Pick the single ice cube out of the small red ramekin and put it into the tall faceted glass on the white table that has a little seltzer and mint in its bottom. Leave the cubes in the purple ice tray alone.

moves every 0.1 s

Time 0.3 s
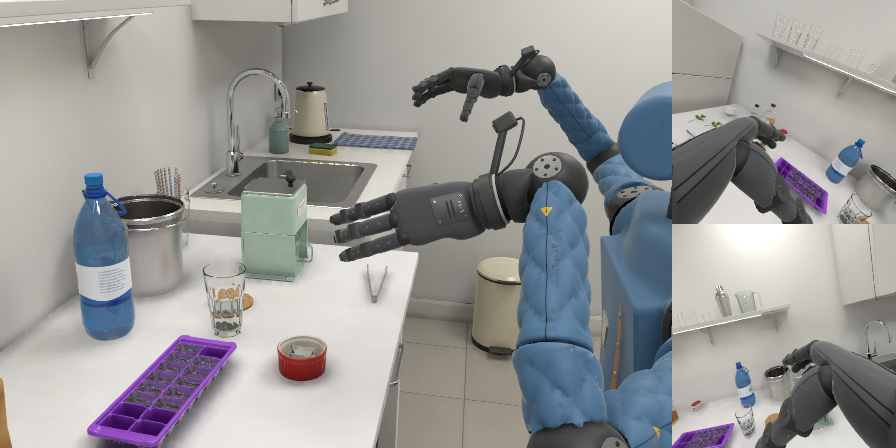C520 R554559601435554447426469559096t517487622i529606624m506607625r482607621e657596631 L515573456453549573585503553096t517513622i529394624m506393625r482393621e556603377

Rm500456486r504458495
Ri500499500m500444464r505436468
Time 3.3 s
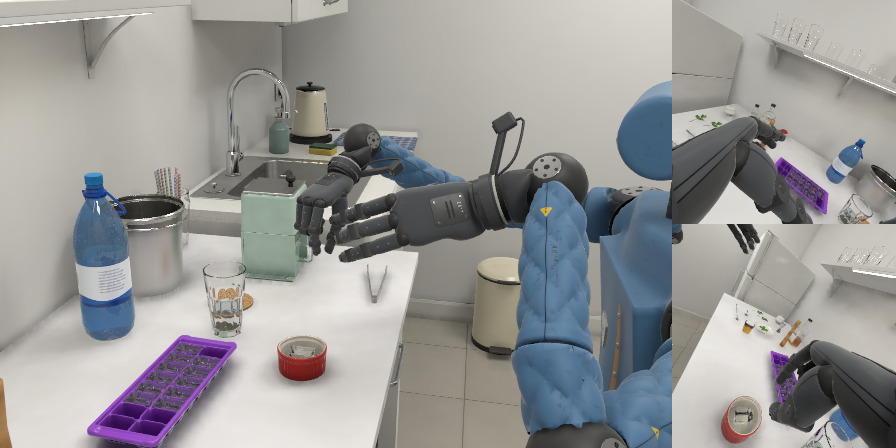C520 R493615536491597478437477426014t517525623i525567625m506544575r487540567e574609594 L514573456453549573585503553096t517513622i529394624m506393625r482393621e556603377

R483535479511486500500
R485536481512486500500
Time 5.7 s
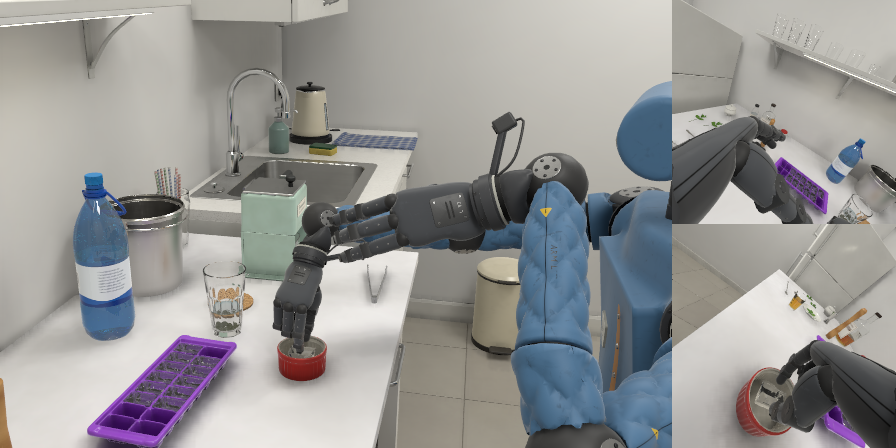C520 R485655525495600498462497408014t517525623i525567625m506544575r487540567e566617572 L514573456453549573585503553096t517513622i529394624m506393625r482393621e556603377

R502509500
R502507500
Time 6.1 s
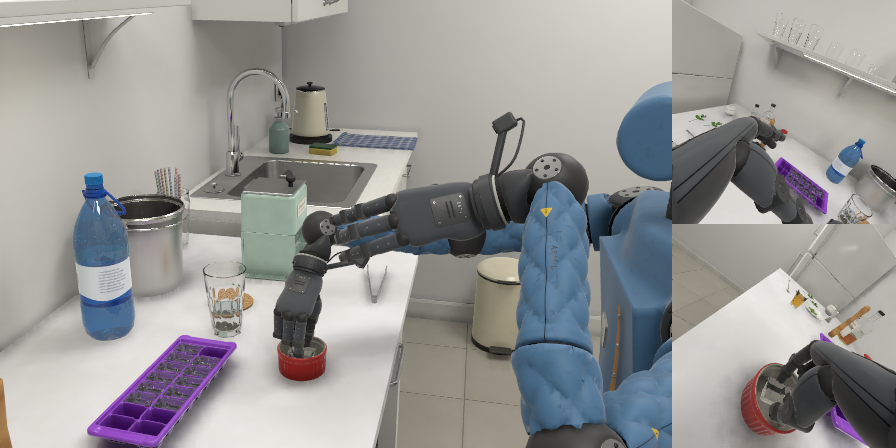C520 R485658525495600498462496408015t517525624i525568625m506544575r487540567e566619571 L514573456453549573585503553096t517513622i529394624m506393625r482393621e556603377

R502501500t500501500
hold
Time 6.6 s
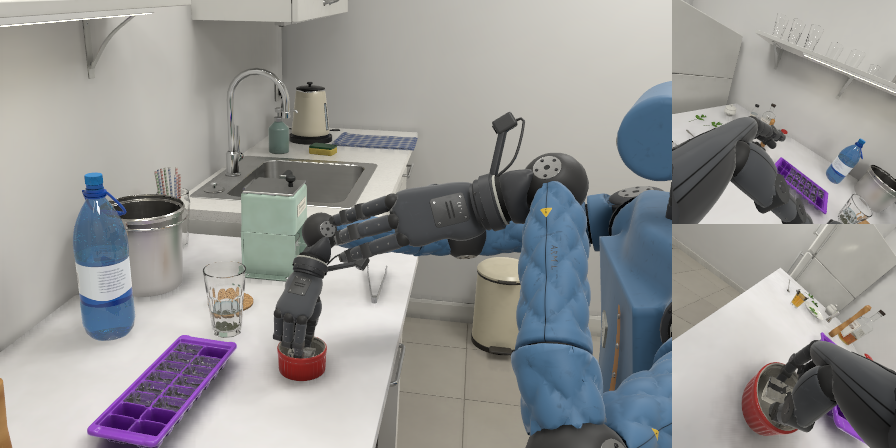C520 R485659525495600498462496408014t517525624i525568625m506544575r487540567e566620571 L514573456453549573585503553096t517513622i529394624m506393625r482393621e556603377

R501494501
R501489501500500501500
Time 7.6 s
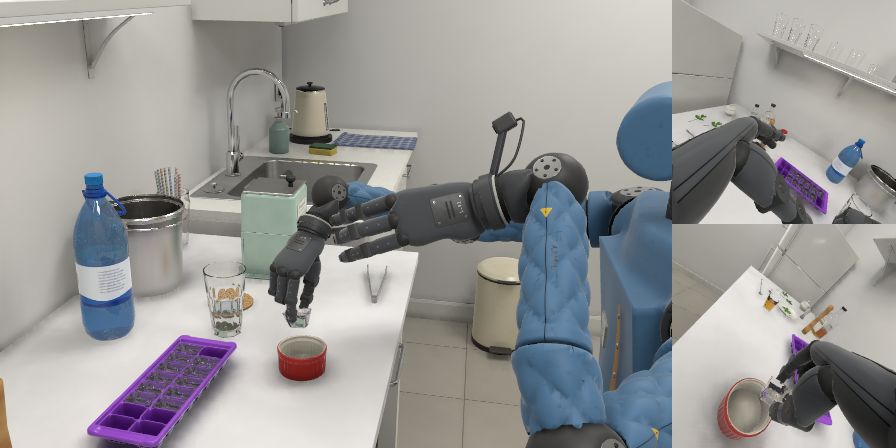C520 R483638527491599493443490418014t517525624i525568626m506544575r487540567e567613578 L514573456453549573585503553096t517513622i529394624m506393625r482393621e556603377

R491475512496516503500i500499499e502490509
R489477513496516503500e502490508
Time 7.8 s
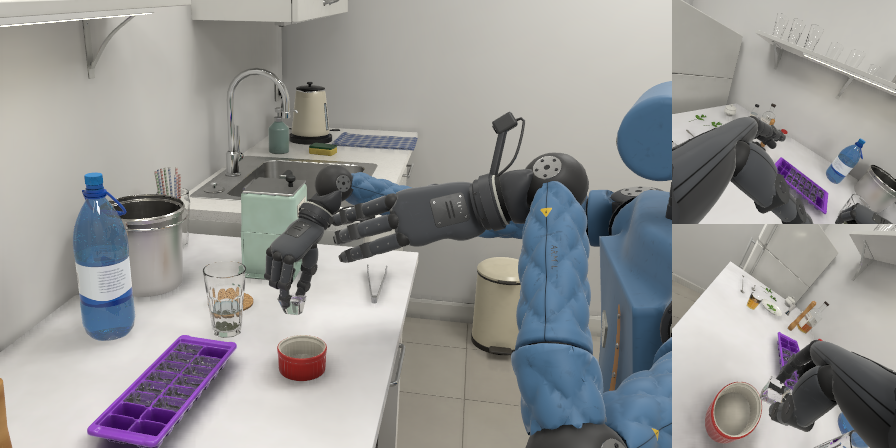C520 R480633530489599492434486427014t517525624i525567626m506544575r487540567e568611580 L514573456453549573585503553096t517513622i529394624m506393625r482393621e556603377

R488480515496516503500i500499499e501492505
R486483516495515503500
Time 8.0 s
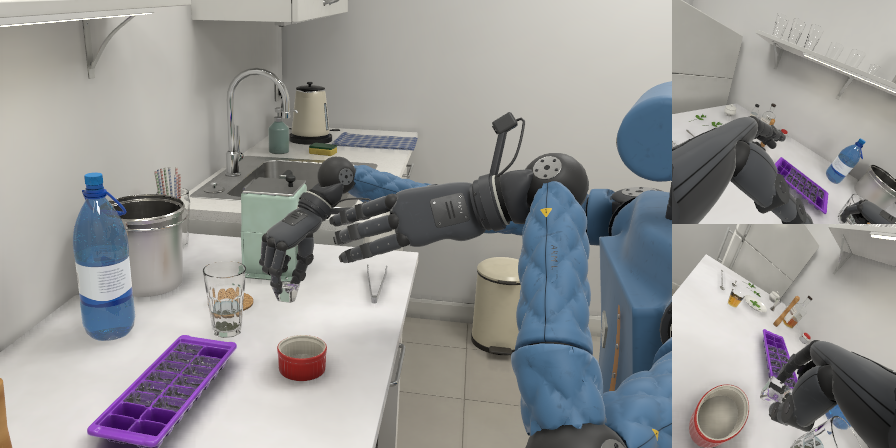C520 R477629533485598490425482436014t517525624i525567625m506544575r487540567e568609582 L514573456453549573585503553096t517513622i529394624m506393625r482393621e556603377

R485484517496515504500
R485487518497516504500t500502499
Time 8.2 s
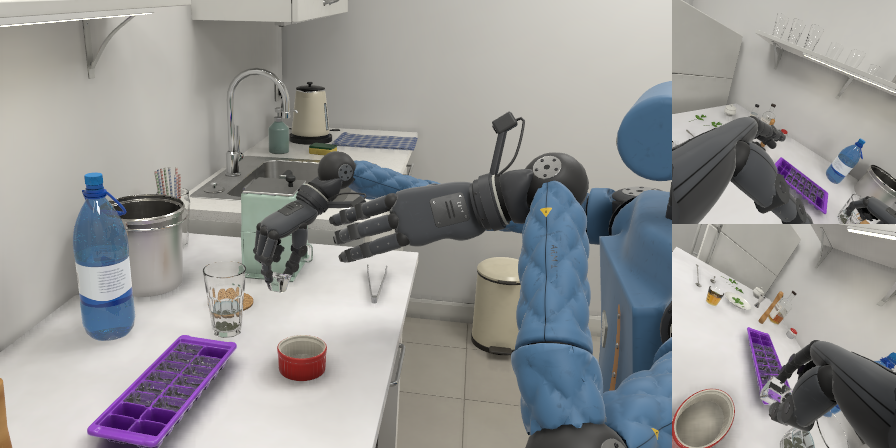C520 R473625536482598489419478446014t517525624i525567625m506544575r487540567e568608583 L514573456453549573585503553096t517513622i529394624m506393625r482393621e556603377

R484489518497516505500
R483492519497516505500
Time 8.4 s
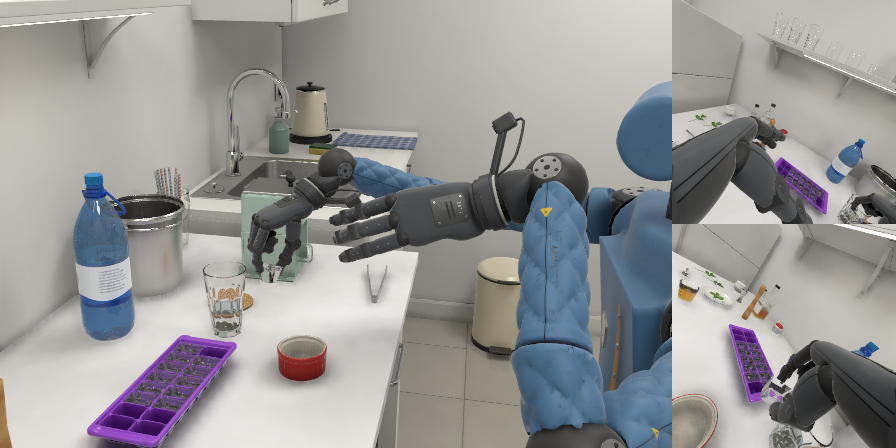C520 R470623539478597489415476454014t517525624i525567625m506544575r487540567e569607583 L514573456453549573585503553096t517513622i529394624m506393625r482393621e556603377

R483494519497516505500
R483495518497516505500
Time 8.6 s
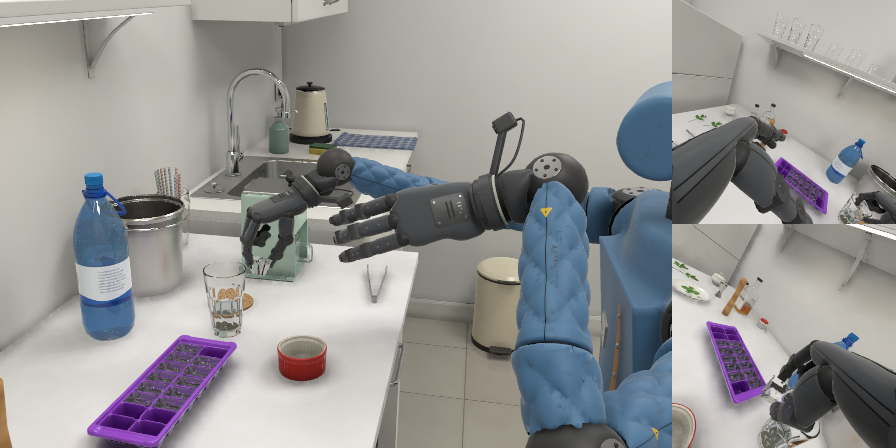C520 R465622545472596490410471469013t517526623i525567625m506544575r487540567e569607583 L514573456453549573585503553096t517513622i529394624m506393625r482393621e556603377

R483496518498516505500
R482497518499516505500
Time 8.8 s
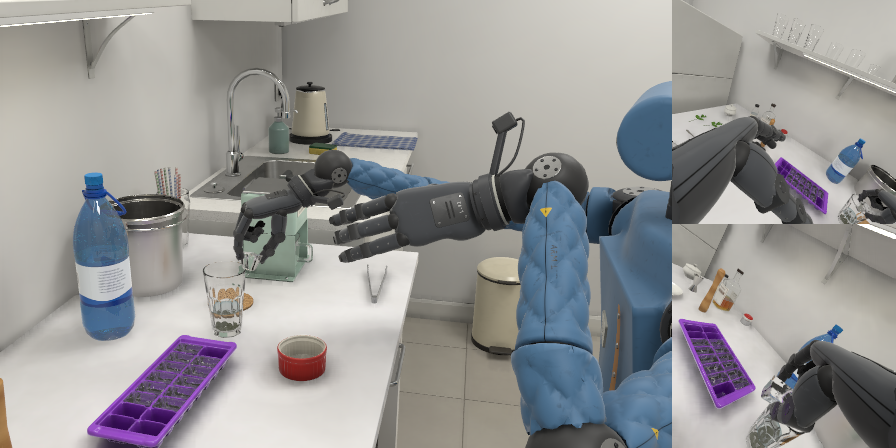C520 R460621549468594491408467480013t517526623i525567625m506544575r487540567e568607582 L514573456453549573585503553096t517513622i529394624m506393625r482393621e556603377

R482498519499516505500t500500501
R484499517499515505500
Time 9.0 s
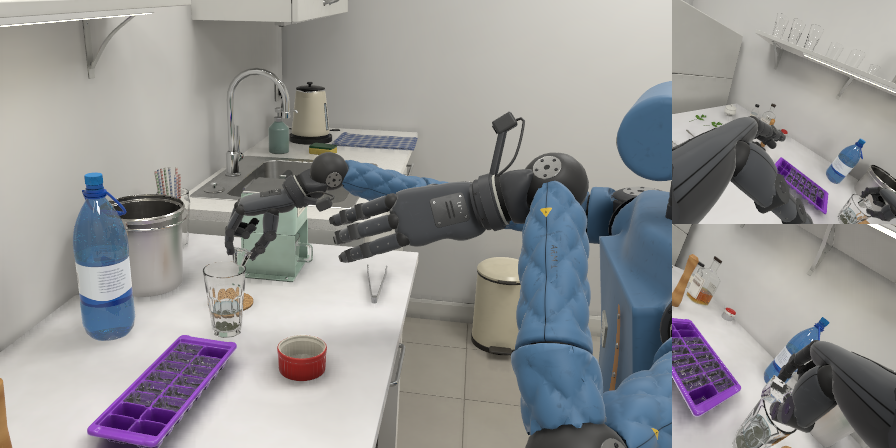C520 R457621552465593494407464489013t517526623i525567625m506544575r487540567e567606580 L514573456453549573585503553096t517513622i529394624m506393625r482393621e556603377

R486500516499513505500
R488500513500511504500
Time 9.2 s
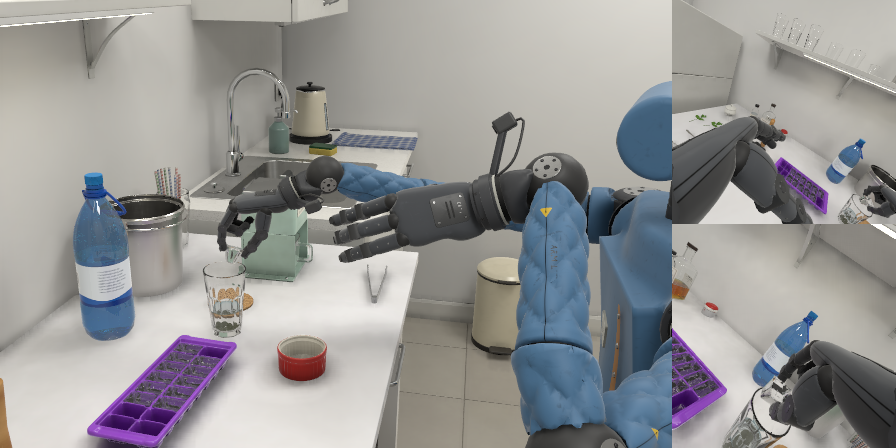C520 R452621557460592498408460502014t517525624i525567625m506544575r487540567e566606578 L514573456453549573585503553096t517513622i529394624m506393625r482393621e556603377

R491500510500510503500
R494500507500507503500
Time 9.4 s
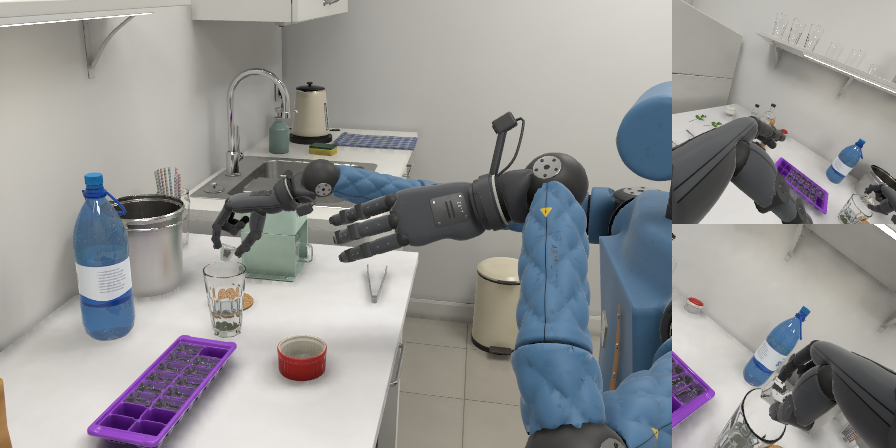C520 R449621559459591500409459507014t517525624i525567625m506544575r487540567e566605575 L514573456453549573585503553096t517513622i529394624m506393625r482393621e556603377

R497500506500505502500
Rt500501499
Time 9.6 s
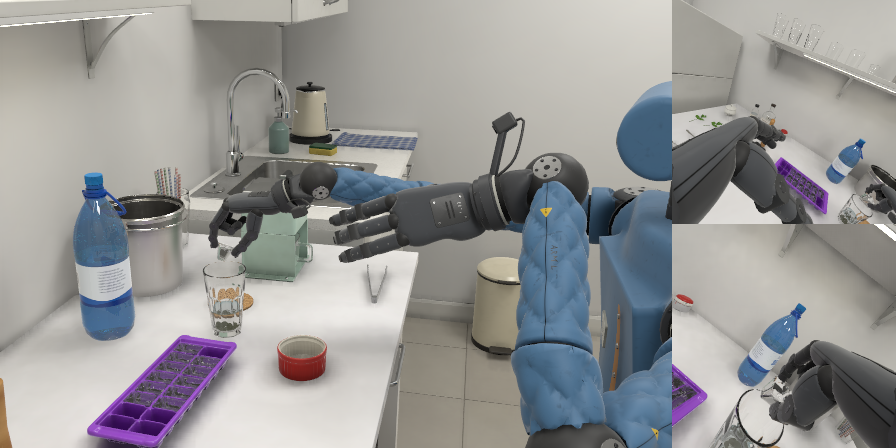C520 R448622560457590502410457513014t517525624i525567625m506544575r487540567e565605574 L514573456453549573585503553096t517513622i529394624m506393625r482393621e556603377

hold
R502498500
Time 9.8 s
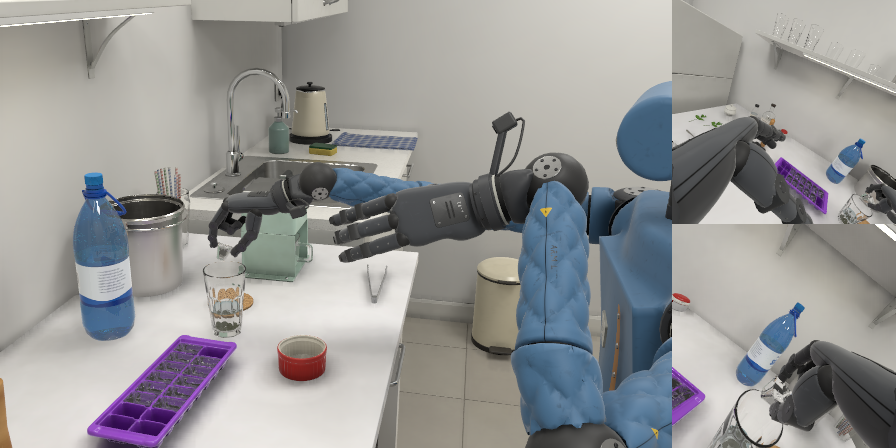C520 R447622561457590503411457513013t517525624i525567625m506544575r487540567e565605573 L514573456453549573585503553096t517513622i529394624m506393625r482393621e556603377

hold
hold
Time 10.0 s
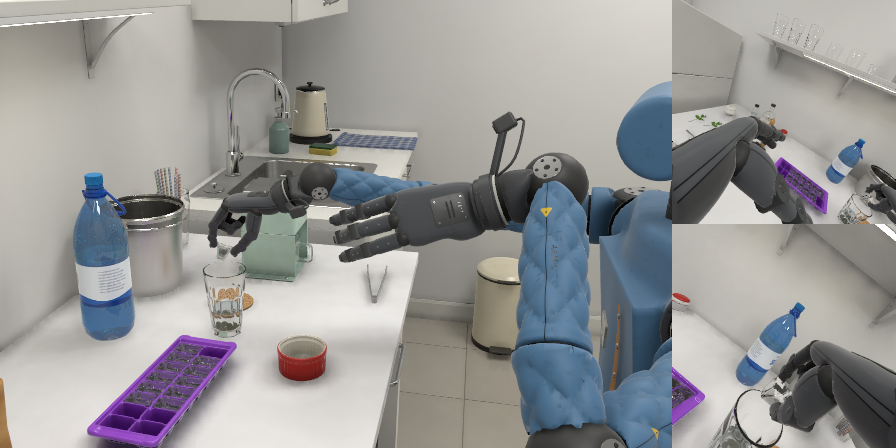C520 R447622561457590503411457513013t517526623i525567625m506544575r487540567e565604573 L514573456453549573585503553096t517513622i529394624m506393625r482393621e556603377

hold
Rt501500500
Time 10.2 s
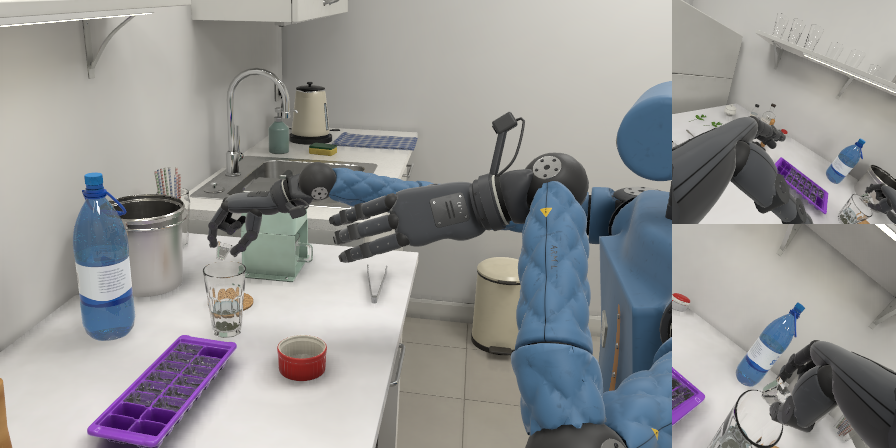C520 R447622560457590503411457513013t517526623i525567625m506544575r487540567e565604573 L514573456453549573585503553096t517513622i529394624m506393625r482393621e556603377

hold
hold
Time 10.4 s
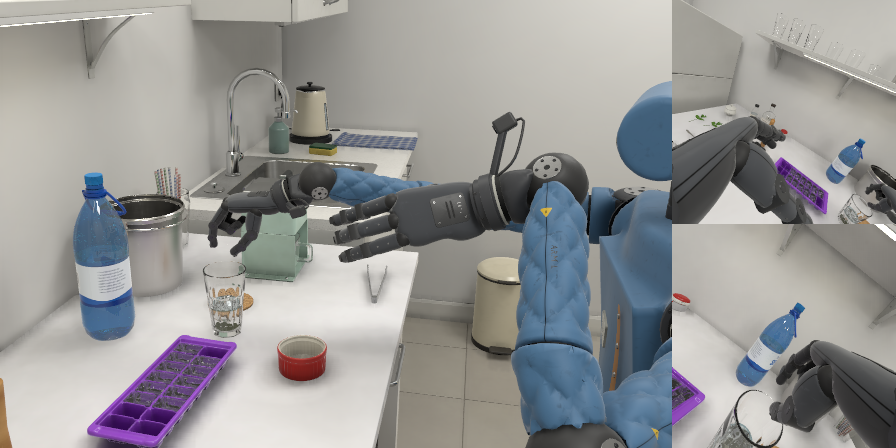C520 R447622560457590503411457513013t517526623i525567625m506544575r487540567e565604573 L514573456453549573585503553096t517513622i529394624m506393625r482393621e556603377

R499502501i500501500
R496506501t499500500
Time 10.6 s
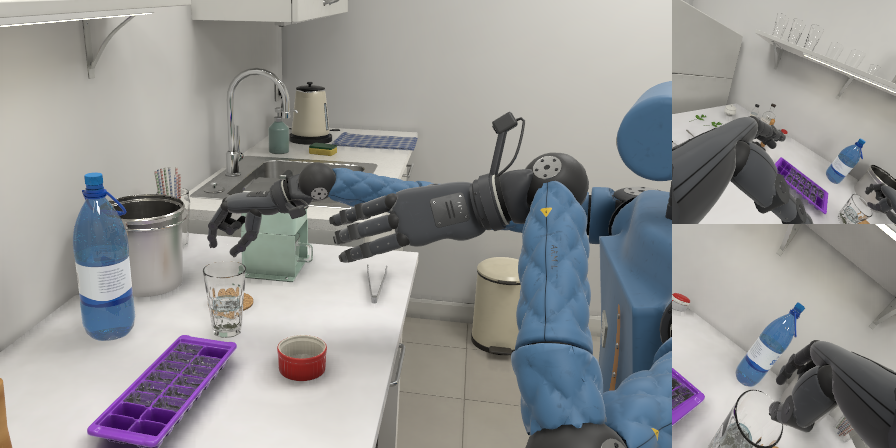C520 R447622561457590503411457513013t517526623i525567625m506544575r487540567e565604572 L515573456453549573585503553096t517513622i529394624m506393625r482393621e556603377

R497511501
R500515501
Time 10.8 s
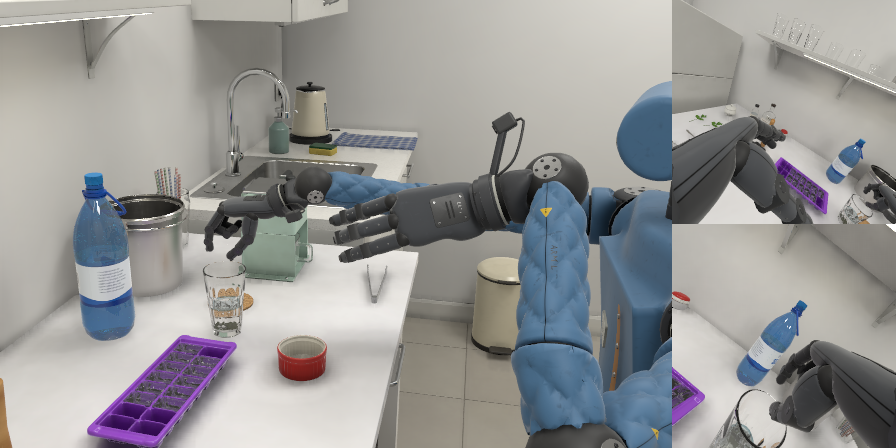C520 R445624561457590502411457513013t517526623i525567625m506544575r487540567e564604570 L514573456453549573585503553096t517513622i529394624m506393625r482393621e556603377

R502516501
R502513501
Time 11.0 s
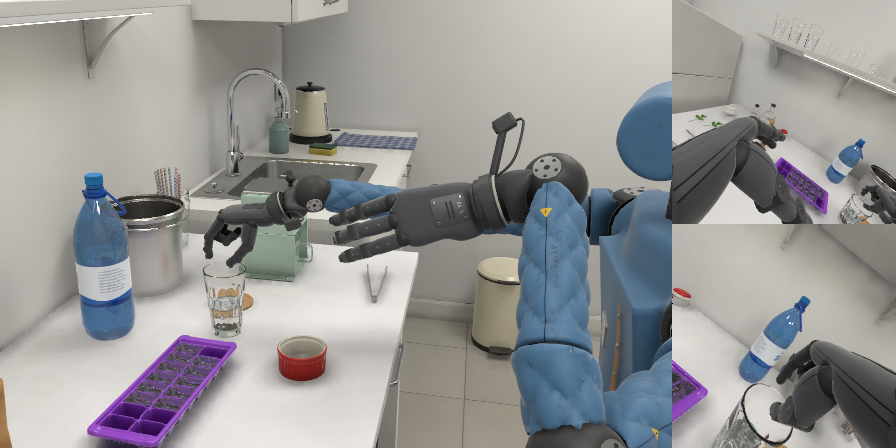C520 R445629561457590503411457513013t517526623i525568625m506544575r487540567e564606570 L514573456453549573585503553096t517513622i529394624m506393625r482393621e556603377

R503509501
R503505500
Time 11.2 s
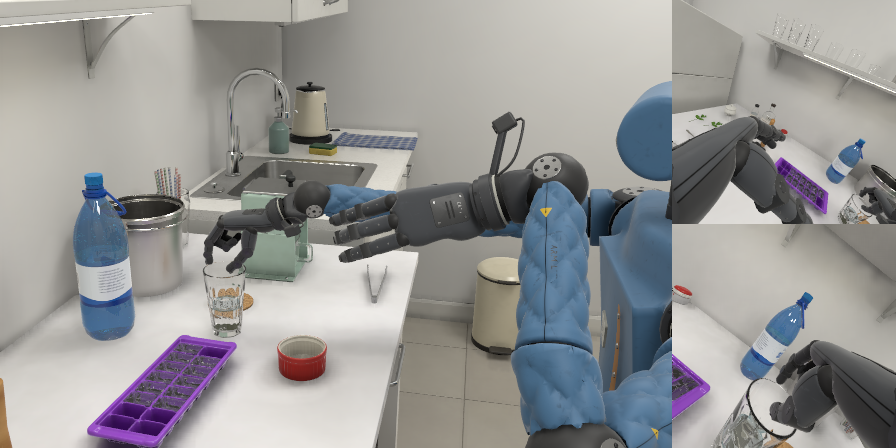C520 R445631561457590503411457513013t516526623i525568625m506544575r487540567e564608570 L514573456453549573585503553096t517513622i529394624m506393625r482393621e556603377

R503502500
hold
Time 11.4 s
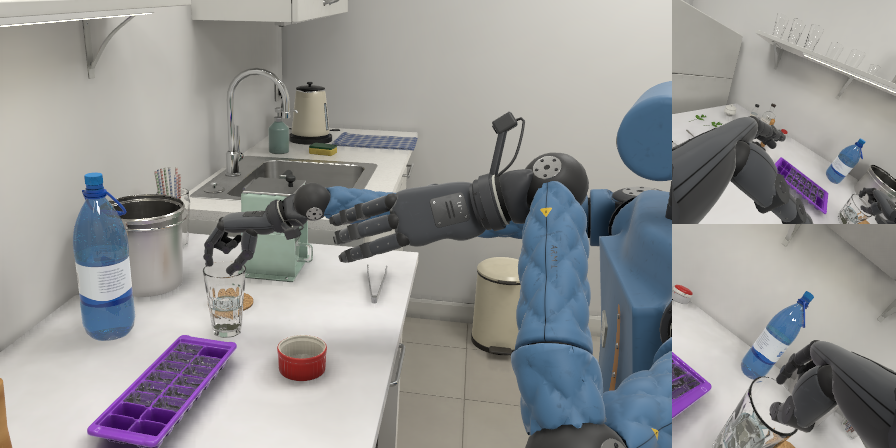C520 R445632561457590503411457513013t516526623i525568625m506544575r487540567e564608570 L514573456453549573585503553096t517513622i529394624m506393625r482393621e556603377

hold
hold
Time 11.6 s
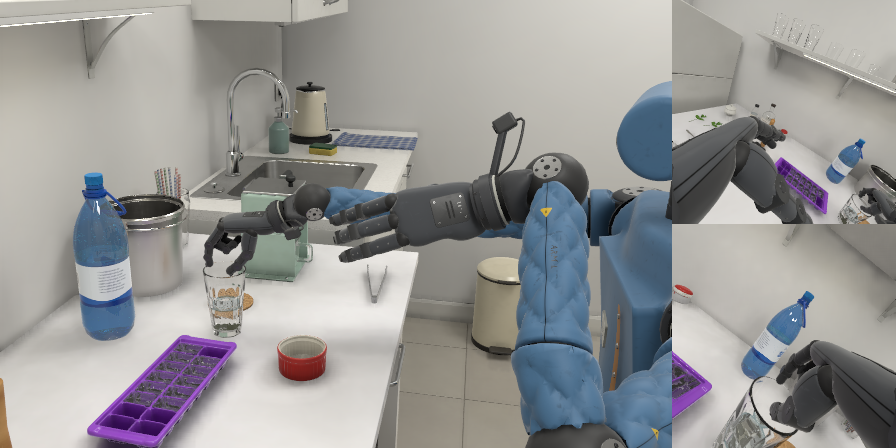C520 R445632561457590503411457513013t516526623i525568625m506544575r487540567e564608570 L514573456453549573585503553096t517513622i529394624m506393625r482393621e556603377

hold
hold
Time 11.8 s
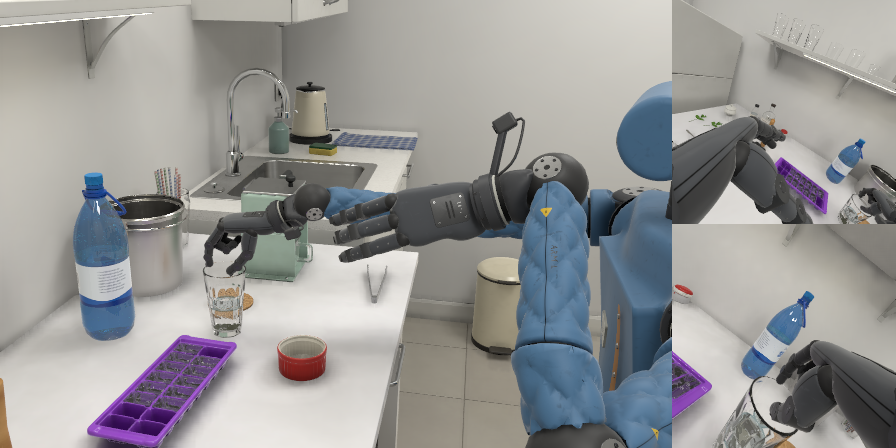C520 R445632561457590503411457513013t516526623i525568625m506544575r487540567e564608570 L514573456453549573585503553096t517513622i529394624m506393625r482393621e556603377

R504499501
hold
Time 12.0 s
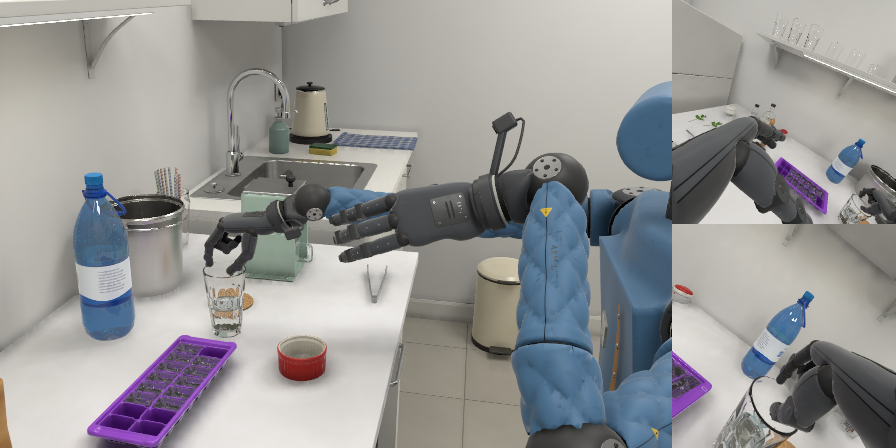C520 R445632561457590503411457513013t516526623i525568625m506544575r487540567e564608570 L514573456453549573585503553096t517513622i529394624m506393625r482393621e556603377

hold
hold
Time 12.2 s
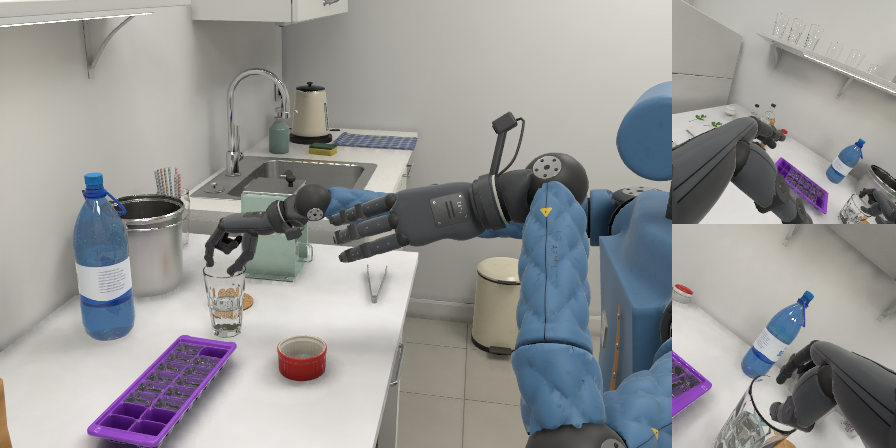C520 R445632561457590503411457513013t516526623i525568625m506544575r487540567e564609570 L514573456453549573585503553096t517513622i529394624m506393625r482393621e556603377

Rt500497500i500502500
hold
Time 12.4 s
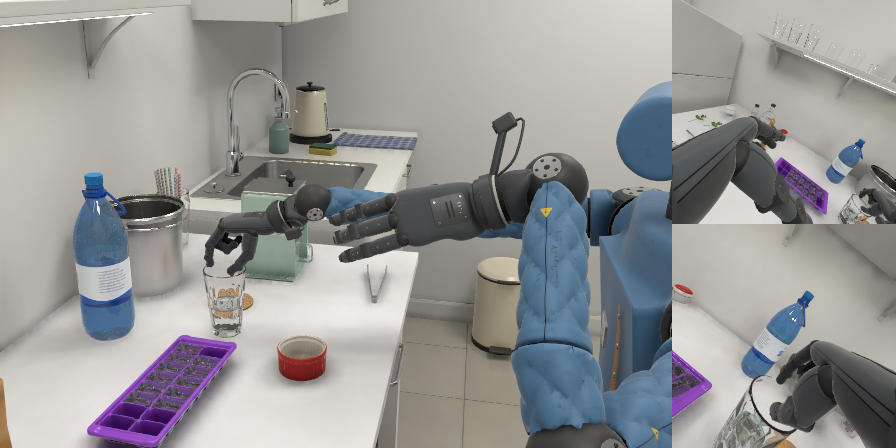C520 R445632561457590503411457513014t516525623i525568625m506544575r487540567e564609570 L514573456453549573585503553096t517513622i529394624m506393625r482393621e556603377

hold
hold
